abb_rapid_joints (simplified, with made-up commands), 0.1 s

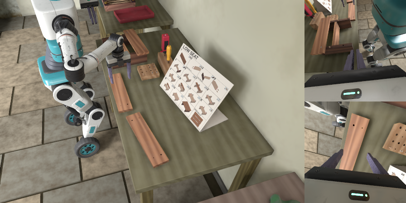R joints 118 102 -122 136 -97 90 -53, 267 -385 86, 0 1 -100, 100 -2 0, 97. L joints 107 92 -111 129 -52 66 -68, 298 205 174, -6 -70 -71, -100 8 0, 10. Torso joints 332. Base. Camera -66 -1475 998, 32 64 -70, 90 -44 0
T_ROB_R: MoveAbsJ [118.1,102.4,-122.5,136.5,-97.2,90.2,-53.1], v10, fine, tool0;
T_ROB_R: g_MoveTo 96.6;
T_ROB_L: MoveAbsJ [107.3,91.6,-111.2,128.5,-52.0,65.5,-67.6], v10, fine, tool0;
T_ROB_L: g_MoveTo 10.3;
Set_torso [332.0];
Set_base [0.0,0.0,0.0];

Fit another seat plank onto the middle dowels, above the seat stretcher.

T_ROB_R: MoveAbsJ [115.8,111.0,-119.4,134.9,-99.9,92.8,-57.1], v400, fine, tool0;
T_ROB_L: MoveAbsJ [107.3,91.5,-111.2,128.5,-52.1,65.5,-67.6], v10, fine, tool0;
Set_base [0.1,0.1,0.0];
